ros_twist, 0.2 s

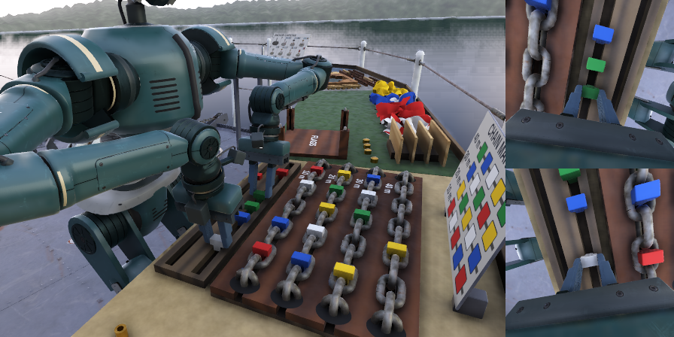R 298 -173 28, -1 21 -98, 100 0 -1, 29. L 299 25 28, 0 -20 -98, -100 1 0, 29. Base. Camera 584 -607 399, -39 82 -41, 91 42 -3

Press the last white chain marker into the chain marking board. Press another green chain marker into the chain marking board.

right_twist: {linear: {x: 0.039, y: 0.019, z: 0.143}, angular: {x: 0.00, y: 0.00, z: 0.00}}
right_gripper: {position: 0.016}
left_twist: {linear: {x: 0.041, y: 0.021, z: 0.142}, angular: {x: 0.00, y: 0.00, z: 0.00}}
left_gripper: {position: 0.016}
cmd_vel: {linear: {x: 0.000, y: 0.000}, angular: {z: 0.00}}
